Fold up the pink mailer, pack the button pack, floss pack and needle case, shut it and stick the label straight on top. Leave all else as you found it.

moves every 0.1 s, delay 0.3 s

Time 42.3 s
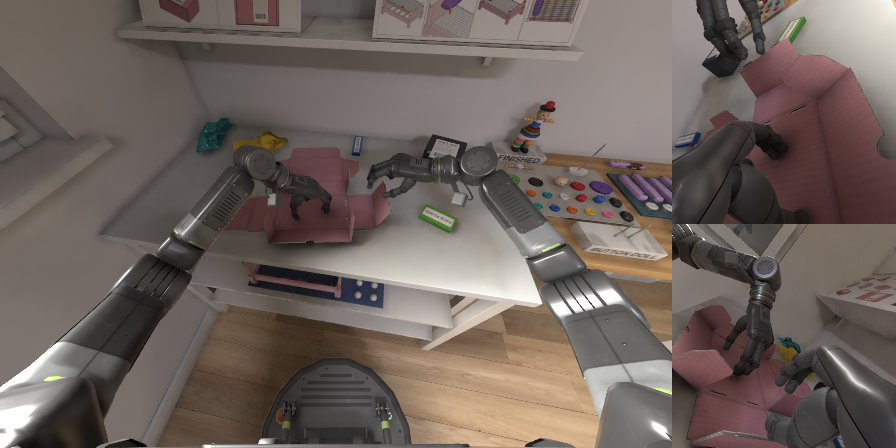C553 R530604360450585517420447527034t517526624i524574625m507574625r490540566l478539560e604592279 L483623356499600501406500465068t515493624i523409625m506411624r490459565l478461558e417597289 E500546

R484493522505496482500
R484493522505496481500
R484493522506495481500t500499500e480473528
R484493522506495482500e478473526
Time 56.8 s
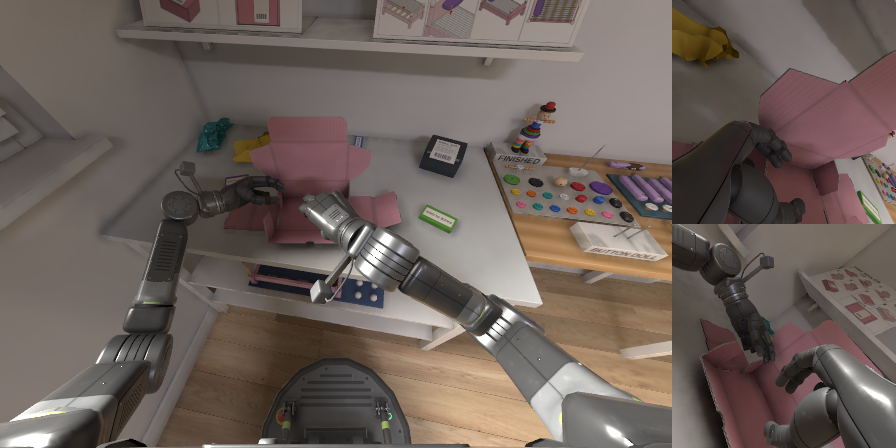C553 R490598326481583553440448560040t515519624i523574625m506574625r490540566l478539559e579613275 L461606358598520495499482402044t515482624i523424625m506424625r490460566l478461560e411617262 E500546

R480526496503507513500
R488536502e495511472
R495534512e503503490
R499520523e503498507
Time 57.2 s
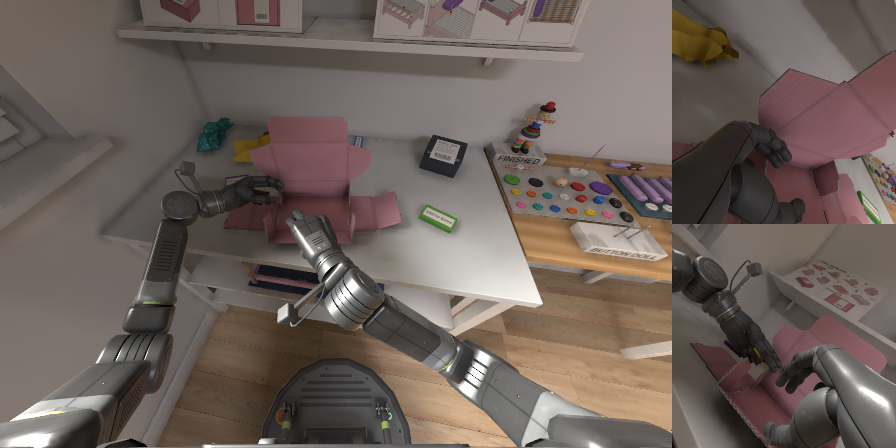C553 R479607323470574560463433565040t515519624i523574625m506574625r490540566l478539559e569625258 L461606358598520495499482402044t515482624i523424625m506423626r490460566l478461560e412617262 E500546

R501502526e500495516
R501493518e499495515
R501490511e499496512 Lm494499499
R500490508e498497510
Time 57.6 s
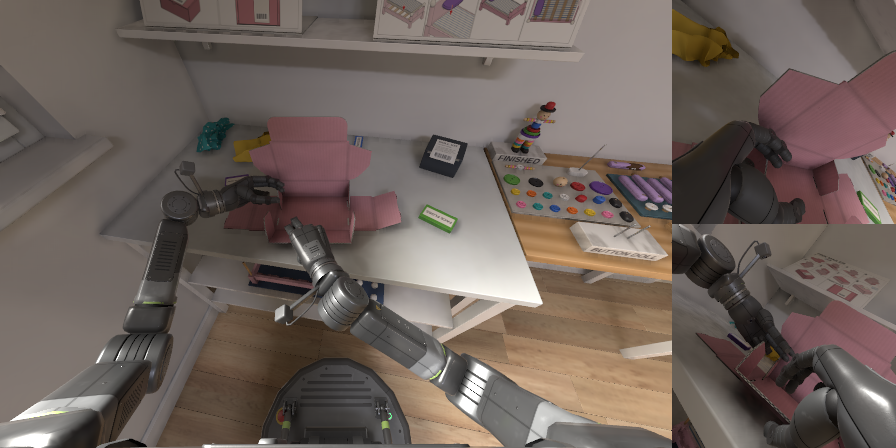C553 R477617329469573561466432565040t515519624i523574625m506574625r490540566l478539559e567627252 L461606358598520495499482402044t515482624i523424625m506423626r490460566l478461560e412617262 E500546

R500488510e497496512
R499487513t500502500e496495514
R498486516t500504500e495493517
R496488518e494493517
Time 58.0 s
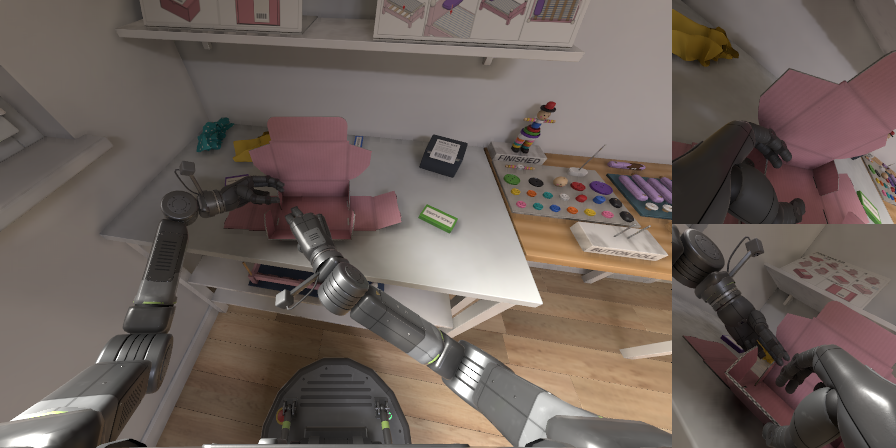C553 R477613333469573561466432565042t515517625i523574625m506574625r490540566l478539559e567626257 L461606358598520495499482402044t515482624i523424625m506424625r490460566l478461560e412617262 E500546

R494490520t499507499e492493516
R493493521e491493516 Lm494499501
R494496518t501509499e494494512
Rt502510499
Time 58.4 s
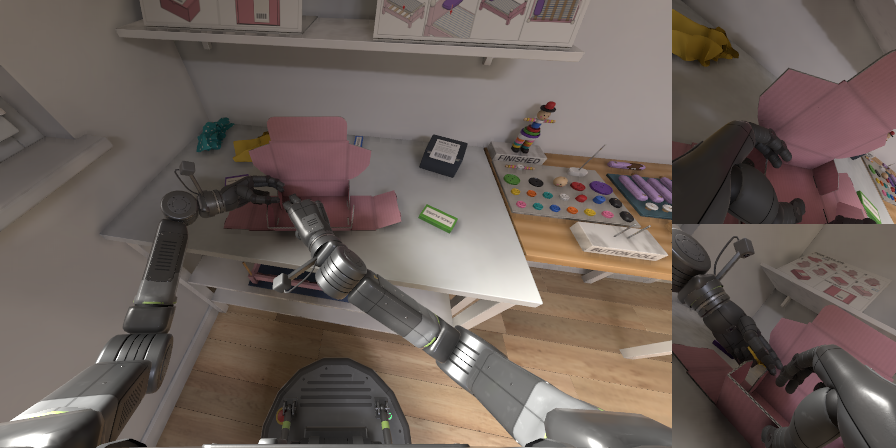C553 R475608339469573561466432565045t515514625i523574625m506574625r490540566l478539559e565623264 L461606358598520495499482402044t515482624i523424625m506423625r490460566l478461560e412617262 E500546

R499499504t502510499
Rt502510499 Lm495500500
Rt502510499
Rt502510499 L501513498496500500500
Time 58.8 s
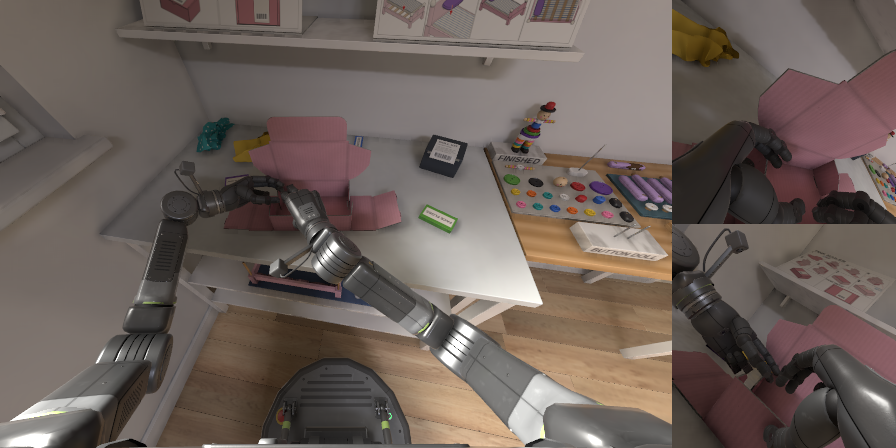C553 R474607344469573560466432565043t514516624i523574625m506574625r490540566l478539559e562621268 L461606358598520495499482402044t515482624i523424625m506424626r490460566l478461560e412617262 E500546

R499500502 L501515497500500500500
R498500502t501509499 L502517496506500501500
R498500502501499500500 L502518496509501501500
R498500502 L502518497509501500500
R499500502500499500500 L501518498508500500500
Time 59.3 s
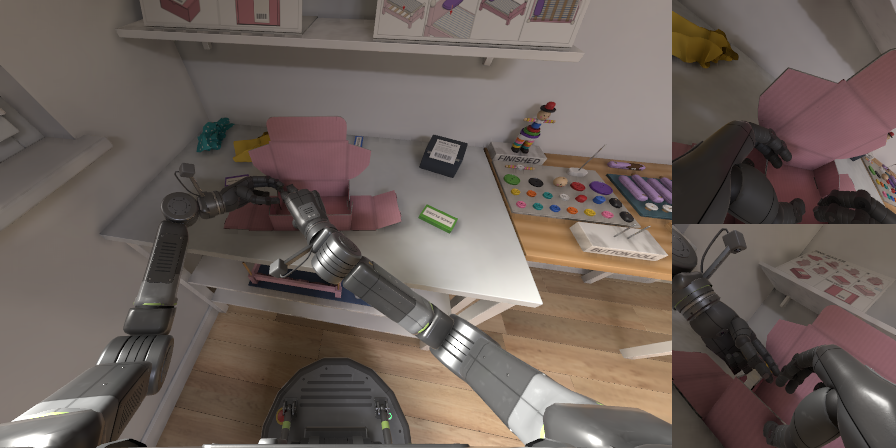C553 R474607344469573560466432565040t515519624i523574625m506574625r490540566l478539559e562621268 L461606358598520496499485401044t515482624i523424625m506424625r490460566l478461560e412617261 E500546

L502519499507500500500
R500501502t500505499 L502517499503500501500
Lt497501500m495503500
Rt499503499 Lt494502500
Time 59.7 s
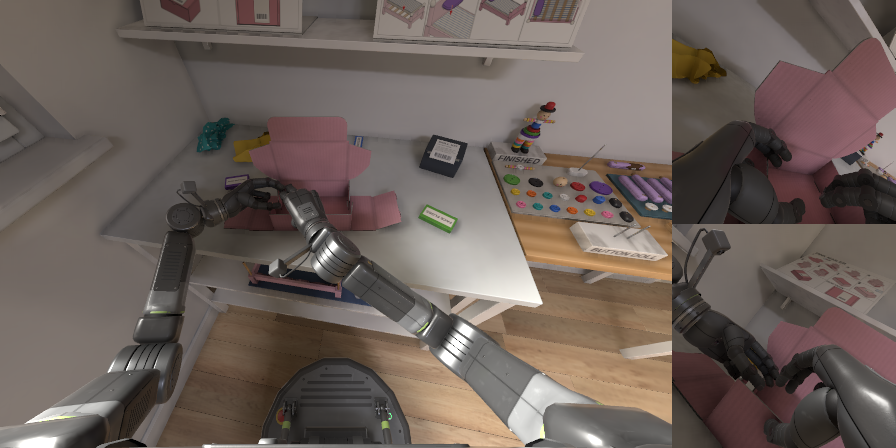C553 R473607344468573560465432564038t516522624i523574625m506574625r490540566l478539559e562621269 L462609357598521501499507400045t516482624i523424625m506422626r490460566l478461560e417621258 E500546

Rt499502499 Lt493502500
Rt499501500 Lt492503500m495504499
L502515500496501500500t494500500m498502499
Rt499500500 L503516501497501500500t496493499i500503500m500505499r500500499l500500499
R500501503t499500500 L504516501498500500500t496486497i500506499m499507498r500500497l501500497
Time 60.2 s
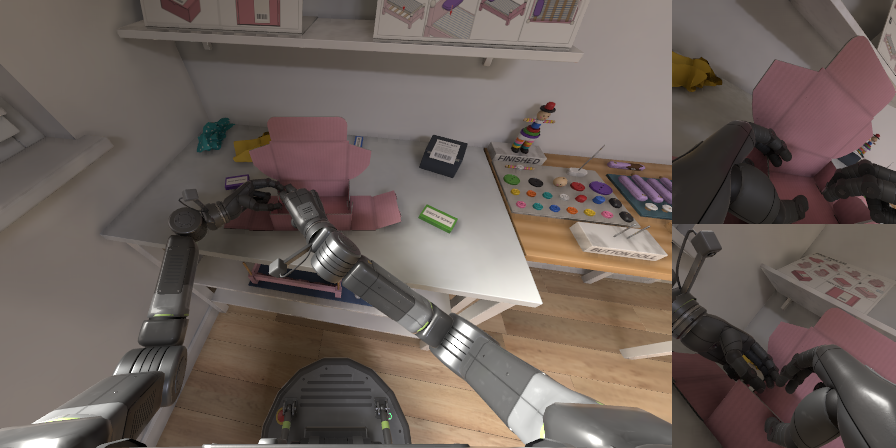C552 R473607344468573560465432564037t516523624i523574625m506574625r490540566l478539559e562621269 L462610357598521502499512401044t520481624i523424625m506422626r490460566l478461560e418621257 E500546

Rt499498500 L505516501498500500500t495484496i499508499m498509498
Rt499498500 L506515500498500500500t494490498m497508499r500500497l501499497
Rt500498500 Lt493500500i500501500m497506500r500500497
Rt500498500 Lt492506502i501498501m497504501r500500497l500500498
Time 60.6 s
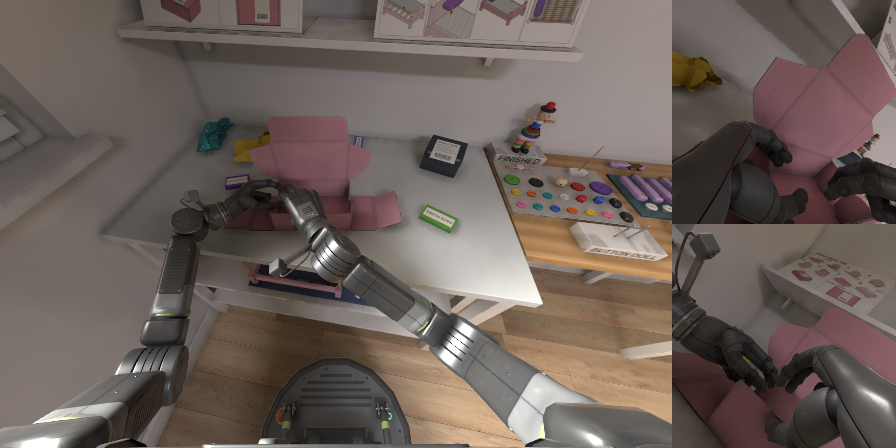C552 R473607345468573560465432564037t515522624i523574625m506574625r490540566l478539559e562621269 L462610358598521502499513401031t523472623i523428624m509424624r490460564l479461558e418622258 E500546

Rt500498501 Lt492508502i501497501m497503500r500500497l500500498
Lt492508502i500497501m497502500r500499498l500500498
Lt492508501l500499499
Lt492508501r499499501l500500501
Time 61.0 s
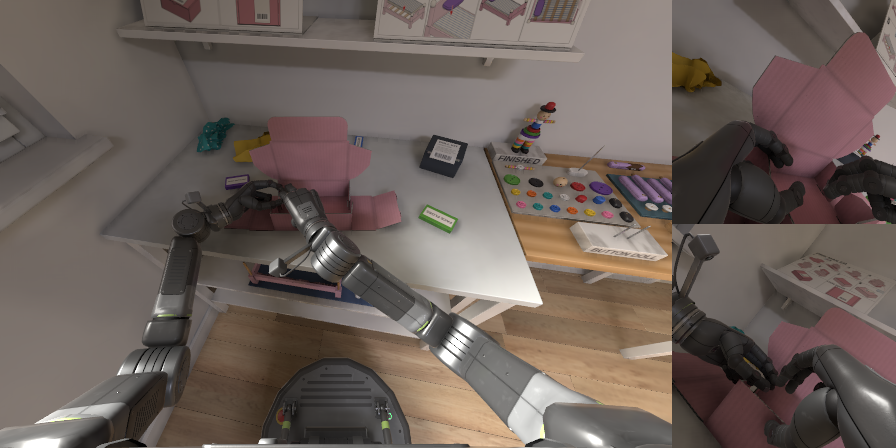C553 R473607345468573560465432564039t515520624i523574625m506574625r490540566l478539559e562621269 L463611358598521503500513401026t523469622i523430625m509425625r490460561l479460555e419622257 E500546

R502500502 L503514499497501500500i500499500m497502500r499500502l500500502
L502514499t492508501m497501500r500500503l500501503
Rt500501499
Li500499500r500500502
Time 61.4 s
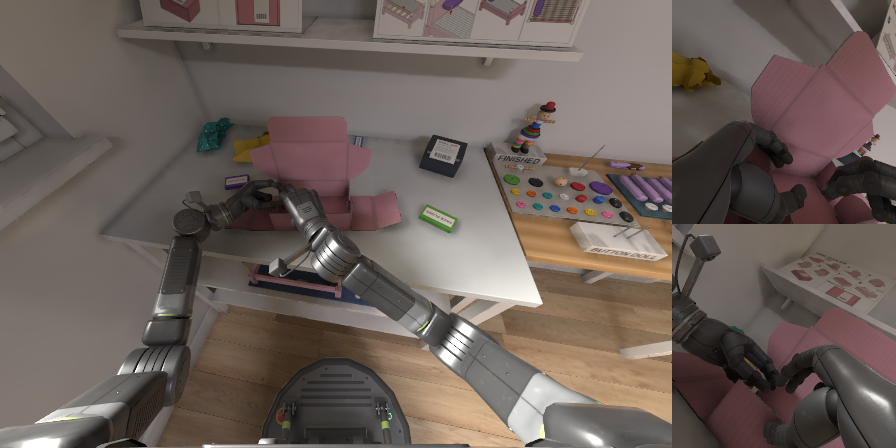C553 R473607345468573560465432564041t515519625i523574625m506574625r490540566l478539559e562621269 L463611358598521502500513401030t523471623i523428625m509425625r490459560l479460554e419622257 E500546

Lr500500502l501500501
hold
R502500499t499497500i500504500m500503500 Lt491508501l500500501
R511495484499499500500t499490500i500509500m500509500
R523489470498497499500t500490500i500509500m500509500
R538487472495492497500t500494500 Lr500500501
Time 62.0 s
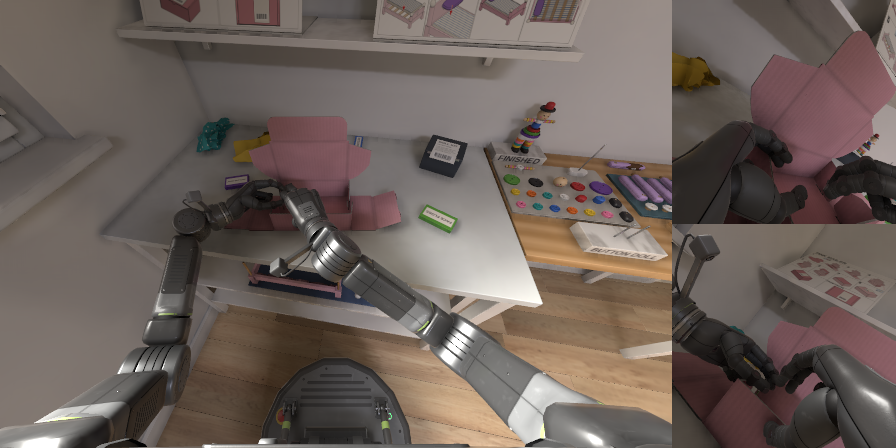C553 R473607345468573560465432564040t515519624i523574625m506574625r490540566l478539559e562621269 L463611358598521502499513401032t524472624i523426625m510425625r490459564l479460557e419622258 E500546

R549488483493488494500e567475513 Ll501500501
R555488490491485493500
R556488490490484492500
R556488490490484492500
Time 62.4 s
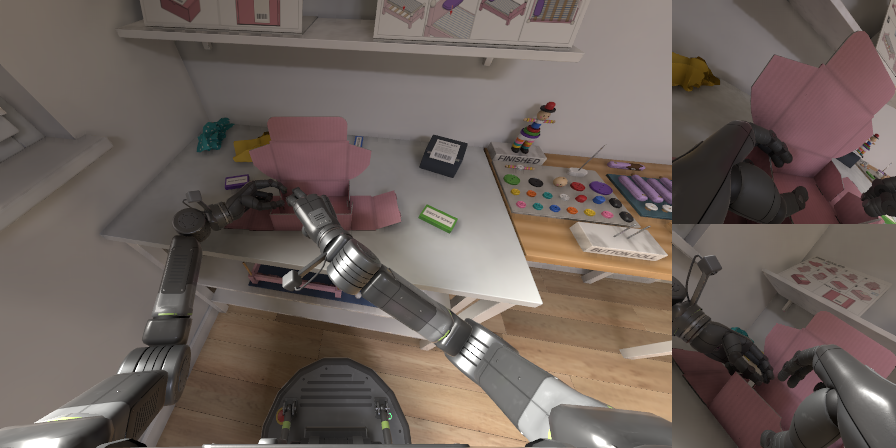C552 R482603335466575557461434564059t515510624i523583625m506583625r490540566l478539559e572620267 L463611358598521502499513401033t524474624i523426625m510424625r490459564l478461558e419622258 E500546

R553490493491484493500
R546494509494484496500
R538498526497484499500
R535500538499485501500e520470498
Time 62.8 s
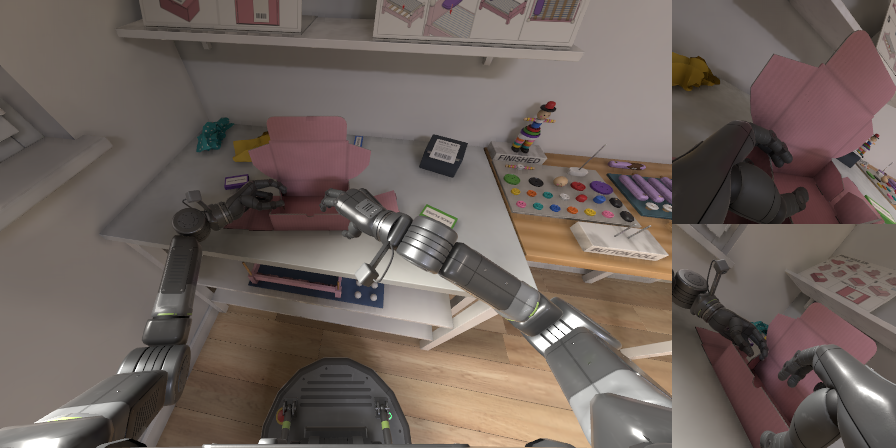C553 R507599329465586537438449560060t515509624i523584625m506584625r490540566l478539559e610596270 L463610358598521502499513401034t524474624i523426625m510424625r490459565l479461559e419622258 E500546

R534500540500486502500e506489501
R535501540500485502500e496501506
R535503540501484502500
R535508539501485502500
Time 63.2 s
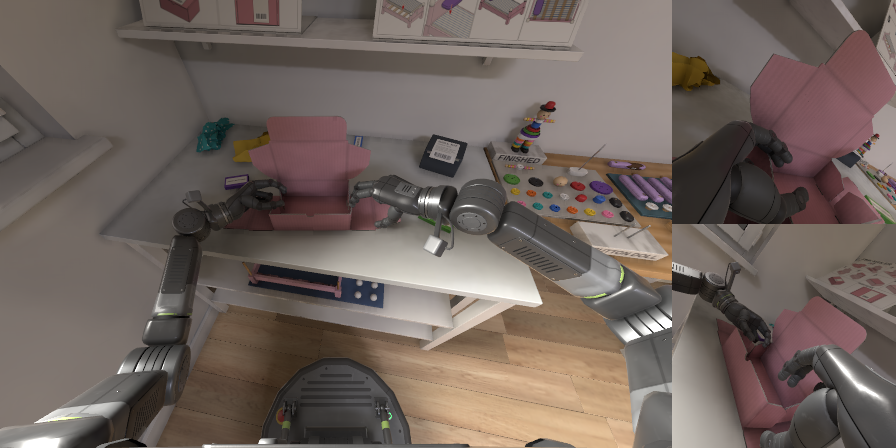C553 R521598336461588527427453548060t515509624i523584625m506584625r490540566l478539559e619584268 L463611358598521502499513401034t524474624i523426625m510424625r490459565l479461559e419622258 E500546

R532523533501491501500
R525532524
R513524512
R504509504
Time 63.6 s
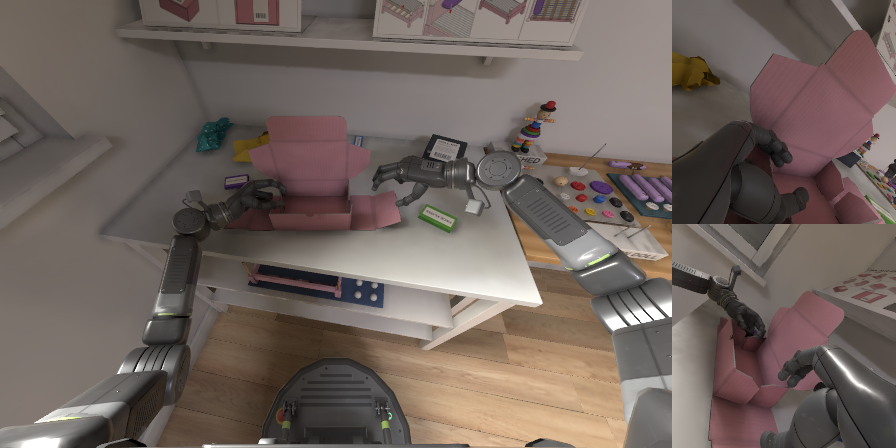C553 R537600354453586517419449530060t515509624i523584625m506584625r490540566l478539559e613587274 L463610358598521502499513401034t524475624i523426625m510424625r490459565l479461559e418622257 E500546

hold
hold
hold
hold
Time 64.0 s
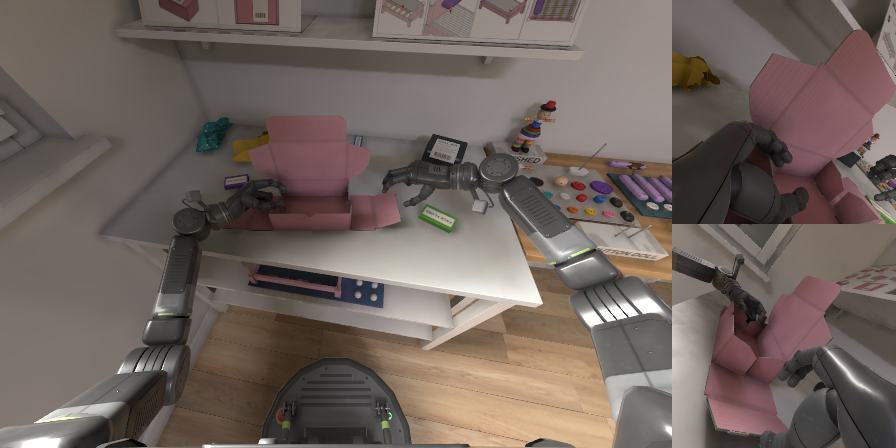C553 R543608358453586517419450529060t515509624i523584625m506584625r490540566l478539559e612589274 L463610358598521502499513401034t524475624i523426625m510424625r490459565l479461559e418622257 E500546

R498499501
R497499501
hold
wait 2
R499509501500500501500
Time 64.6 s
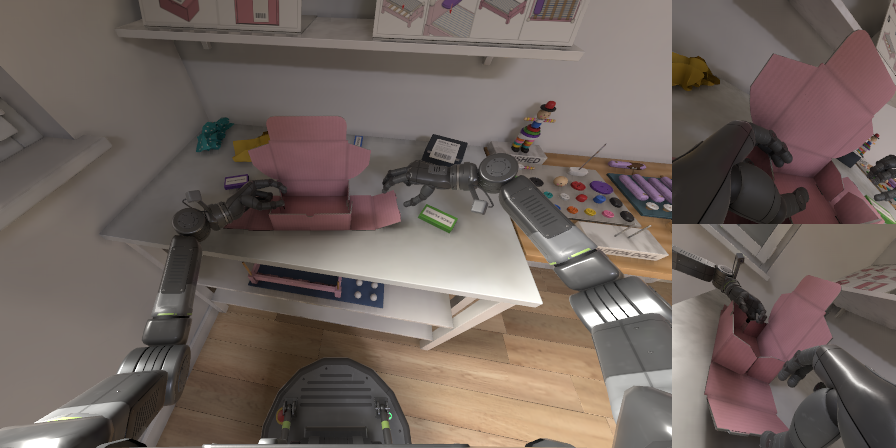C553 R542608358453586518419450529060t515509624i523584625m506584625r490540566l478539559e612589274 L463610358598521502499513401034t524475624i523426625m510424625r490459565l479461559e418622257 E500546

R499518501501500503500
R498524501501500504500
R497521501501500503500
R490511501
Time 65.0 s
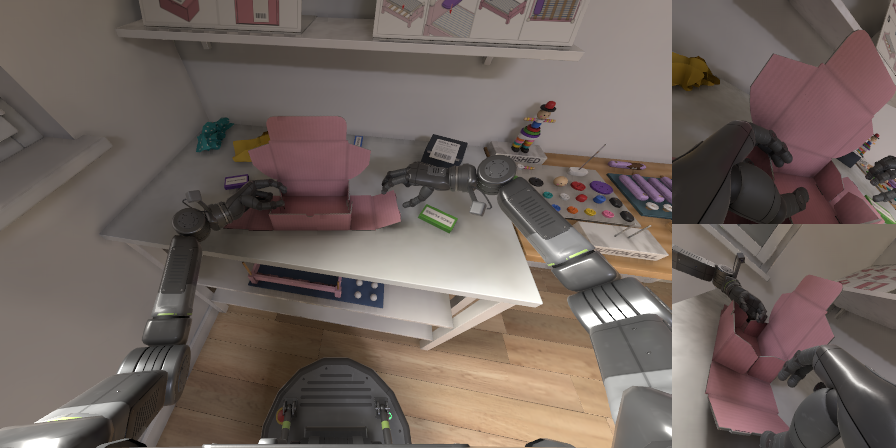C553 R542610358452586518419449529060t515509624i523584625m506584625r490540566l478539559e611589274 L463610358598521502499513401034t524475624i523426625m510424625r490459565l479461559e419622257 E500546

R483498501
R479485502499500495500e500488511
R478480502497500491500e501479517
R476479502496500488500
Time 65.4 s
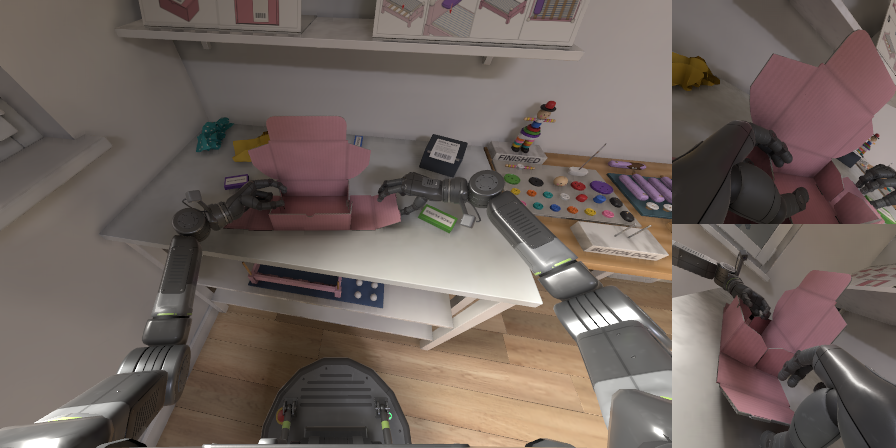C553 R539617358449584519421445529060t515509624i523584625m506584625r490540566l478539559e608594273 L463610358598521502499513401034t524475624i523426625m510424625r490459565l479461559e418622257 E500546

R472481502495500488500
R468477502497500492500
R466472501
R463473500t501503500
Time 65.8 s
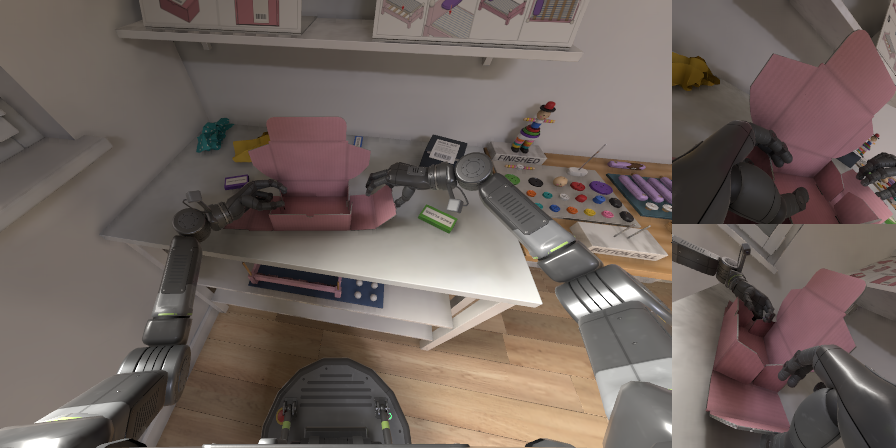C553 R531610358460590515415457531061t514508624i523584625m506584625r490540566l478539559e608588279 L463611358598521502499513401034t524475624i523426625m510424625r490459565l479461559e418622258 E500546

R460477500500500500500t502504501
R457485501
R456491501
R460498501t502503500e478496515
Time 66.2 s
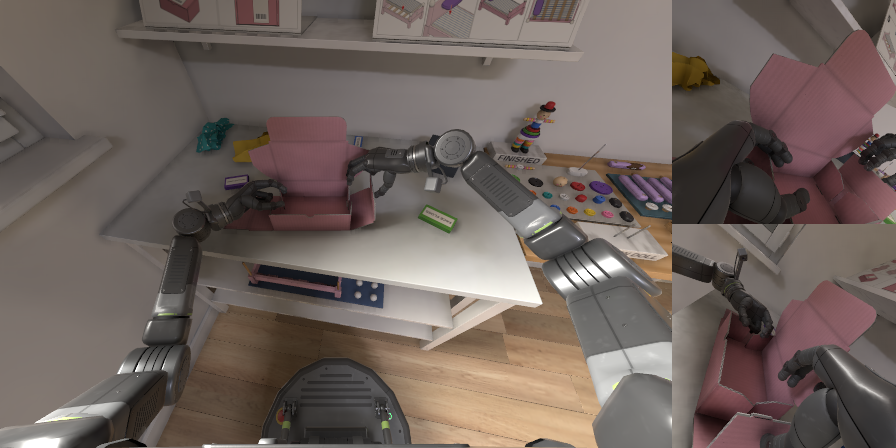C553 R517599358464592513413462531062t514507624i523584625m506584625r490540566l478539559e603582287 L463611358598521502499513401036t524476624i523426625m510424625r490459565l479461559e419622258 E500546

R465503501
R472507501
R480507500
R504492500
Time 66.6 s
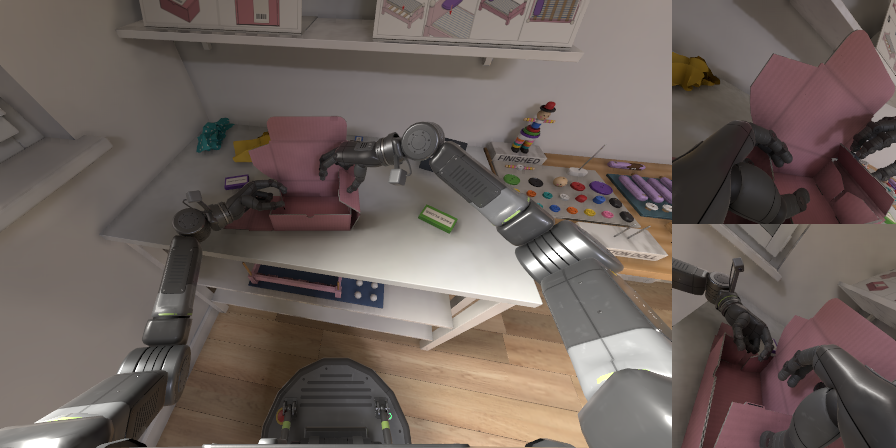C553 R499596359465593513413462531060t516509625i523584625m506584625r490540566l478539559e592580296 L463611358598521502499513401036t524476624i523426625m510424625r490459565l479461559e419622258 E500546

R529477499500501500500
R546476491499501498500t500501500
R551486483498500497500
R555496487498499497500t499499500
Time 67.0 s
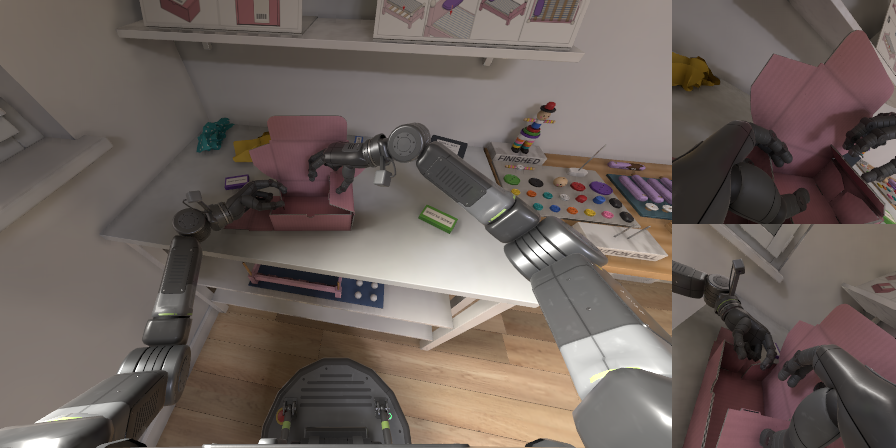C553 R497595358465593513413462531058t516511625i523584625m506584625r490540566l478539559e590580297 L463611358598521502499513401036t524476624i523426625m510424625r490459565l479461559e419622257 E500546

R557501495499499498500t499498500e534494477
R558503500499500498500
R557505501499500498500
R550516501499500498500
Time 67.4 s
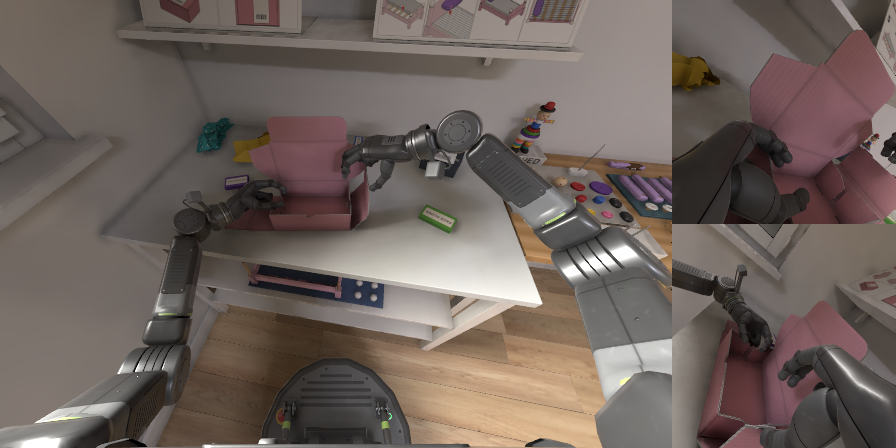C553 R519590353468594512412466532058t515511625i523584625m506584625r490540566l478539559e604577289 L463611358598521502499513401035t524476624i523426625m510424625r490459565l479461559e419622258 E500546

R540529502
R518539502502499504500
R495540501505499510500
R476531501507498514500
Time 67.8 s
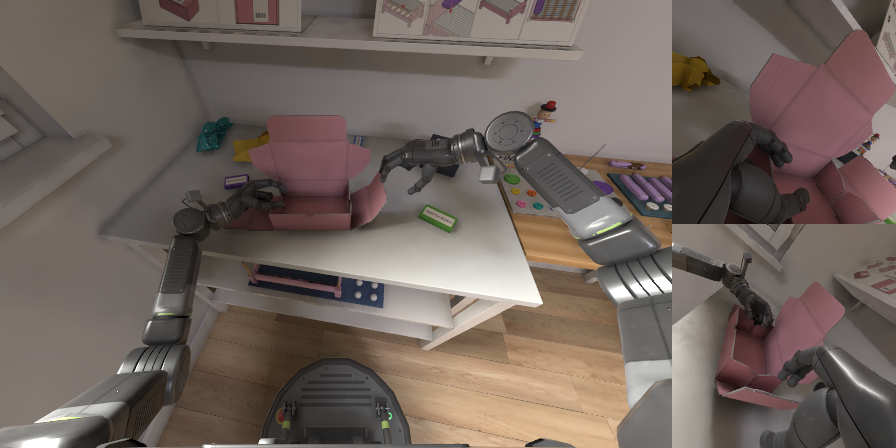C553 R543596353470595511411468532060t515509625i523584625m506584625r490540566l478539559e616576277 L463610358598521502499513401035t524476624i523426625m510424625r490459565l479461559e418622257 E500546

R466518502509498516500
R462509502508497517500e481528499
R463506502506496516500
R466502503504494511500
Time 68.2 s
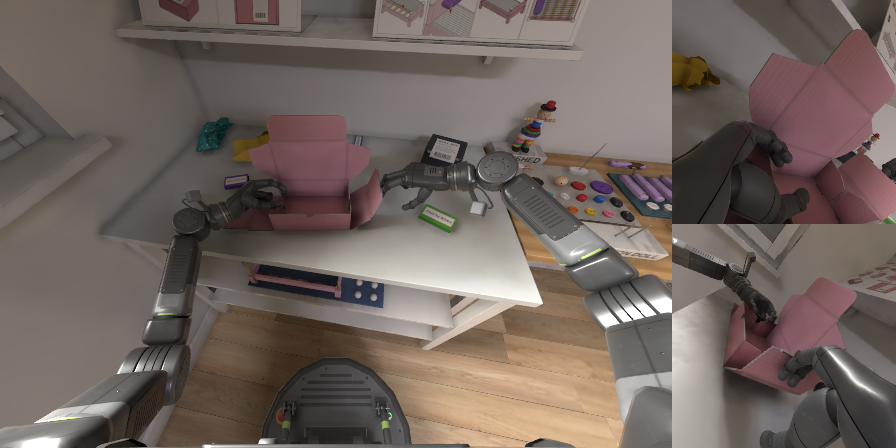C553 R538607353456588518416453527060t515509625i523584625m506584625r490540566l478539559e614585273 L463610358598521502499513401035t524476624i523426625m510424625r490459565l479461559e418622257 E500546

R468500503502493507500
R470497504500491503500i501501501
R470496504500491500500
R470494504500490497500i501503501
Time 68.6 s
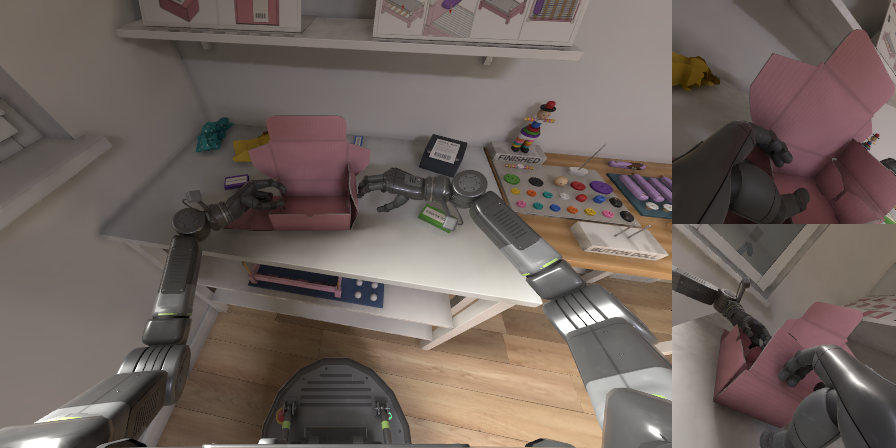C553 R523609354439576521426435517059t515509625i523583625m506584625r490540566l478539559e606596274 L463610358598521502499513401035t524476624i523426625m510424625r490459565l479461559e418622257 E500546

R470495504499491494500i501503500
R476497505501496493500
R484501505502500494500
R492502503502501496500
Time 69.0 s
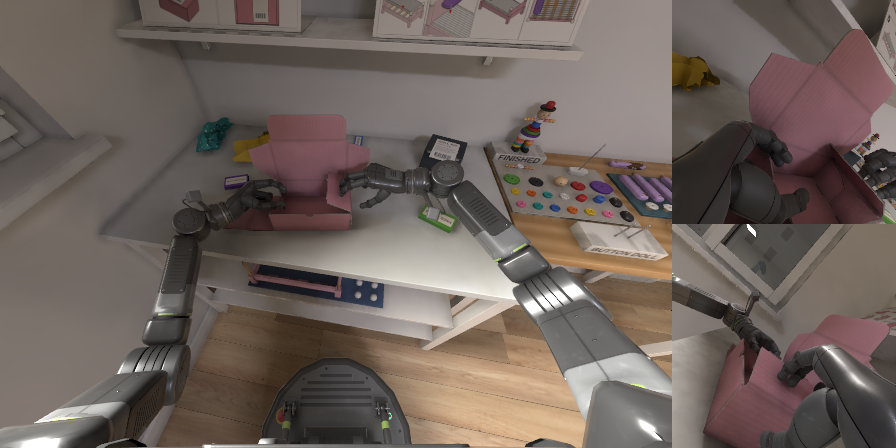C553 R510607355437577511423436506060t515509625i524585626m506584625r490540566l478539559e594595285 L463610358598521502499513401036t524476624i523426625m510424625r490459565l479461559e419622257 E500546

Ri499500500e502496502
hold
Rm500501500
Rt500504500m500498500
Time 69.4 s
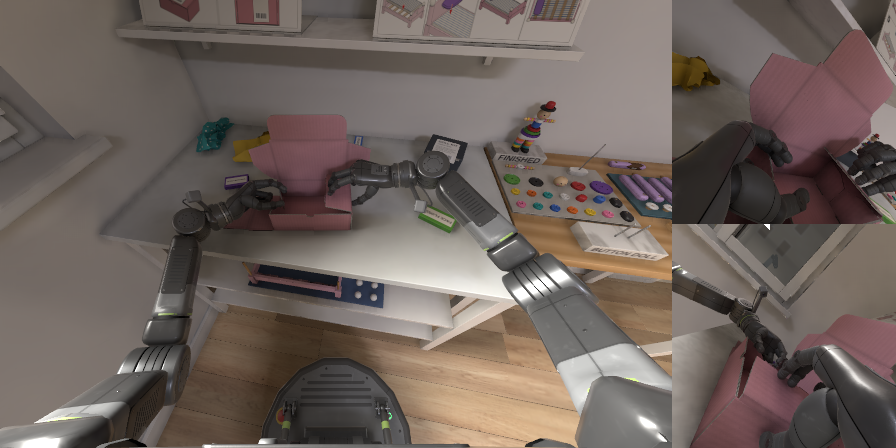C553 R506607356442580513419441505062t515508625i525585626m506584625r490540566l478539559e592594287 L463610358598521502499513401036t524476624i523426625m510424625r490459565l479461559e419622257 E500546

R498502501500501497500t500508500i500497500m500496500r500500499l501500499
R497504502499501491500r500501498
R496504502499500487500l500500498
R496504501499500486500r500500498
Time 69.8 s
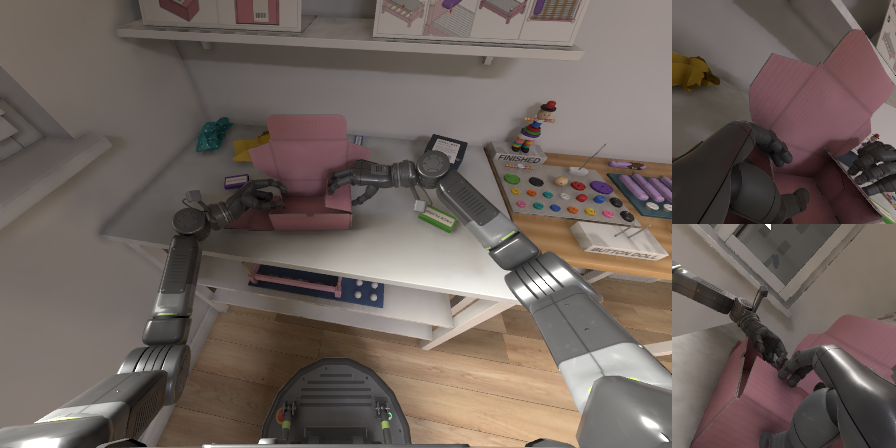C553 R506607356442581513419441505061t515509624i524586626m506584625r490540566l478539559e593593287 L463610358598521502499513401036t524476624i523426625m510424625r490459565l479461559e419622257 E500546

R496505501499500485500
R497506501498500483500t500507500i500497500m500496500
R497506501498500483500t500507499
R498506501499500483500i500496499m500495499
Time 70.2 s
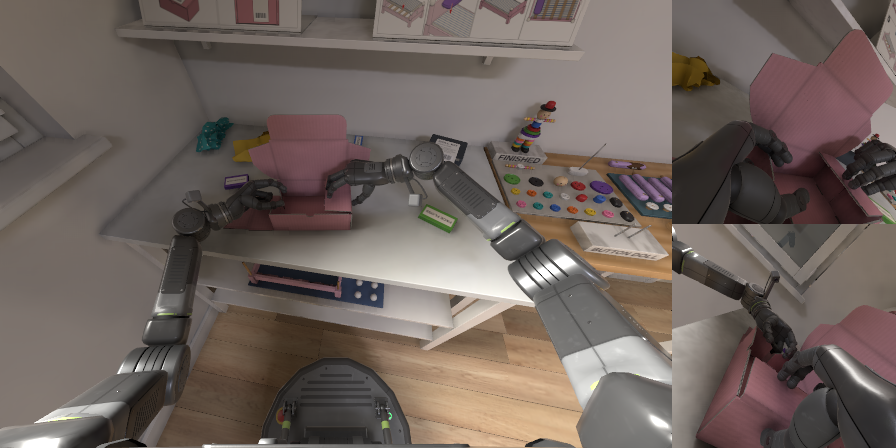C553 R506608356457589512410456506056t515512625i524583626m506582625r490540563l479539557e593588291 L463610358598521502499513401036t524476624i523426625m510424625r490459565l479461559e419622257 E500546

R499506501499500486500t500506499i500496499m500495499
R500504501499500492500t500506500m500494500
R501502501i500497500m500495500
R502502501500500498500t501505500m500495500
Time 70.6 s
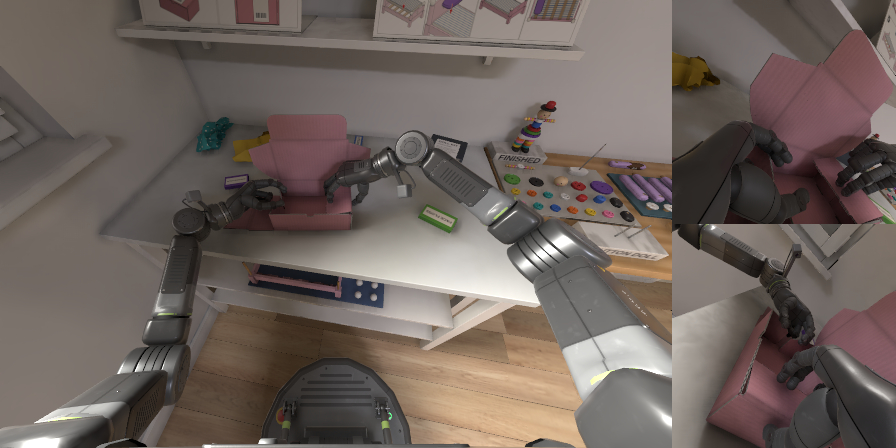C553 R506611356482598510402481506047t515517624i524579625m506579625r490540563l478539557e590579297 L463610358598521502499513401036t524476624i523426625m510424625r490459565l479461559e419622257 E500546

R502502501t501506499i500497500m500495499
R502502501500500498500m500495499
R502502501499499498500t500505499i500497500m500495499
R501502501497498499500t500504500m500495499
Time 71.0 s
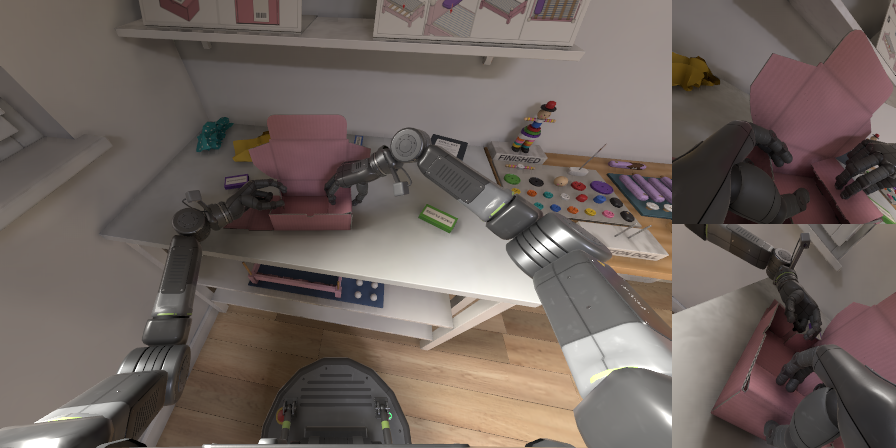C553 R507611356485598510401485507041t515520624i524576625m506576625r490540563l478539557e590578297 L463610358598521502499513401036t524476624i523426625m510424625r490459565l479461559e419622257 E500546

R500503501496497499500
R501504501496496498500t500504500i500498500
R501504501496496498500i500498500m500496500
R501504501496496499500t500504500i500498500
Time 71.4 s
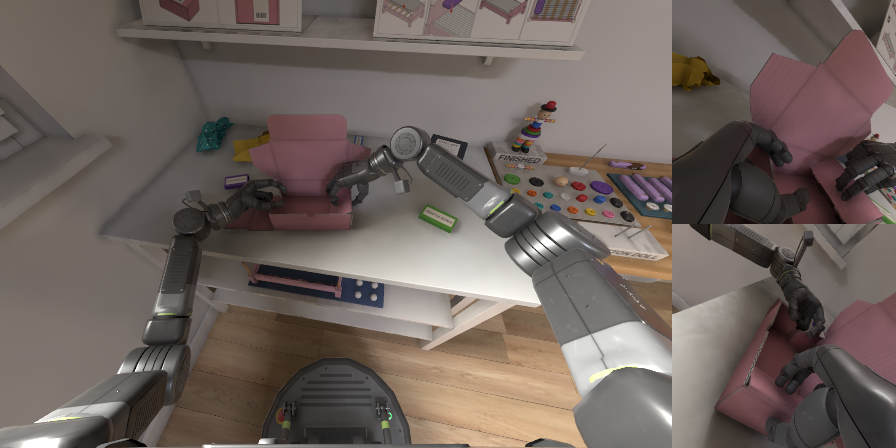C553 R508612356487599507401486505035t515524624i524573625m506573625r490540563l478539557e589578298 L463610358598521502499513401036t524476624i523426625m510424625r490459565l479461559e419622257 E500546

R501503501496497499500i500498500m500496500
Rt500504499i500497500
Rt500504499m500496499
R500501501t500504499i500497500m500496499
